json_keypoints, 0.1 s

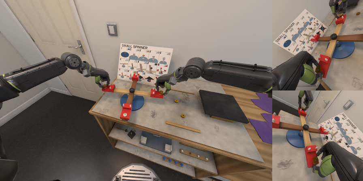R 502 -125 135, 0 0 -100, 74 67 0, 20, tips 14 22 124, 15 71 125, 6 43 74, -10 40 66, -21 39 59. L 537 228 135, 0 0 -100, -71 70 0, 8, tips 16 -30 124, 15 -63 125, 6 -44 65, -10 -41 58, -21 -40 53. Base. Head 3 44. Camera 105 5 512, 72 4 -69, 5 -100 0
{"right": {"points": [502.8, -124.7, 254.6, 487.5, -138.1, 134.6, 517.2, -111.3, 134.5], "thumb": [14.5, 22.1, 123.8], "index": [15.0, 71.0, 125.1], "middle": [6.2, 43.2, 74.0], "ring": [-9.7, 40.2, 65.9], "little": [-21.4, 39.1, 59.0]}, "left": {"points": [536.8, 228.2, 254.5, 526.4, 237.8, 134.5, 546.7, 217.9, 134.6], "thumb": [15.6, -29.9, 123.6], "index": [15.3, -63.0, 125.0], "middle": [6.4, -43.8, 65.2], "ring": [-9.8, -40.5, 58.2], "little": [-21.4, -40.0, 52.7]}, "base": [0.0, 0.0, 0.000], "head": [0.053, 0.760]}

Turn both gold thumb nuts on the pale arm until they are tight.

{"right": {"points": [503.8, -124.5, 254.1, 493.8, -141.9, 134.1, 513.2, -106.4, 134.1], "thumb": [14.3, 21.8, 123.9], "index": [15.5, 70.1, 125.0], "middle": [6.1, 43.3, 74.2], "ring": [-9.7, 40.4, 66.2], "little": [-21.1, 39.1, 58.7]}, "left": {"points": [537.4, 227.4, 255.1, 532.3, 236.1, 135.1, 541.4, 218.2, 135.1], "thumb": [15.1, -36.4, 122.1], "index": [16.8, -55.5, 123.0], "middle": [6.4, -44.3, 63.2], "ring": [-9.9, -41.2, 57.0], "little": [-21.1, -40.4, 52.0]}, "base": [0.0, 0.1, 0.000]}
